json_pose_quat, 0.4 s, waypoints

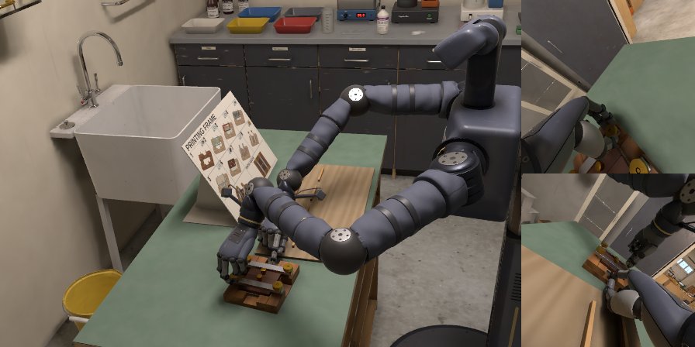R 513 242 -4, 0 35 -94, 1 94 35, 0, tips 33 78 94, 29 111 121, 5 40 64, -10 37 59, -22 38 54. L 559 408 55, 0 0 -100, -32 -95 0, 15, tips 16 -31 124, 25 -62 125, 5 -61 124, -9 -40 61, -21 -40 55. Base. Camera 15 1370 966, 37 -79 -50, -92 -38 -8
{"right": {"position": [0.513, 0.242, -0.004], "rotation": [0.001, -0.007, -0.984, -0.175], "gripper": 0.000, "thumb": [0.033, 0.078, 0.094], "index": [0.029, 0.111, 0.121], "middle": [0.005, 0.040, 0.064], "ring": [-0.010, 0.037, 0.059], "little": [-0.022, 0.038, 0.054]}, "left": {"position": [0.559, 0.408, 0.055], "rotation": [0.001, -0.987, 0.163, 0.000], "gripper": 0.015, "thumb": [0.016, -0.031, 0.124], "index": [0.025, -0.062, 0.125], "middle": [0.005, -0.061, 0.124], "ring": [-0.009, -0.040, 0.061], "little": [-0.021, -0.040, 0.055]}, "base": [0.000, 0.000, 0.000]}

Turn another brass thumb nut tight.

{"right": {"position": [0.513, 0.241, -0.020], "rotation": [-0.002, -0.005, -0.989, -0.149], "index": [0.025, 0.084, 0.126], "ring": [-0.010, 0.037, 0.058], "little": [-0.021, 0.038, 0.054]}, "left": {"position": [0.561, 0.409, 0.052], "rotation": [-0.003, -0.811, 0.586, 0.000], "gripper": 0.000, "thumb": [0.017, -0.057, 0.114], "index": [0.022, -0.049, 0.121], "middle": [0.006, -0.052, 0.120], "ring": [-0.010, -0.041, 0.057], "little": [-0.021, -0.040, 0.052]}}
